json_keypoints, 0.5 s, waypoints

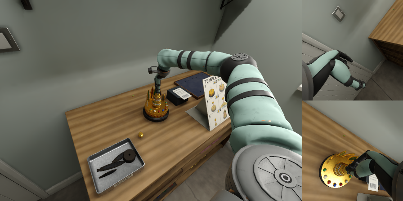R 564 -441 176, -32 14 -94, 86 -37 -35, 0, tips 12 36 104, 20 38 104, 5 42 104. L 436 325 339, 0 0 -100, -99 17 0, 46, tips 13 1 104, 13 -80 105, 5 -37 62. Base. Head -35 35. Camera 114 -51 592, 61 -47 -63, -57 -82 5
{"right": {"points": [602.2, -457.8, 288.8, 555.4, -437.5, 179.7, 572.7, -444.8, 172.8], "thumb": [11.6, 36.1, 104.1], "index": [20.4, 38.3, 104.3], "middle": [5.1, 42.0, 104.3]}, "left": {"points": [436.0, 324.9, 459.0, 403.5, 330.6, 338.9, 468.8, 319.5, 339.0], "thumb": [12.6, 0.7, 104.0], "index": [12.7, -79.6, 105.0], "middle": [5.0, -36.8, 62.2]}, "base": [0.0, 0.0, 0.000], "head": [-0.612, 0.611]}

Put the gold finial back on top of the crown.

{"right": {"points": [566.5, -481.8, 288.3, 563.2, -431.0, 179.1, 564.5, -449.7, 172.2], "thumb": [12.9, 41.0, 102.6], "index": [19.0, 35.2, 103.3], "middle": [5.0, 40.2, 103.5]}, "left": {"points": [436.4, 325.4, 458.9, 403.7, 330.9, 338.9, 469.4, 319.7, 339.0], "thumb": [12.5, 0.8, 104.0], "index": [12.6, -79.7, 105.0], "middle": [5.1, -36.9, 61.9]}, "base": [0.0, 0.1, 0.000]}
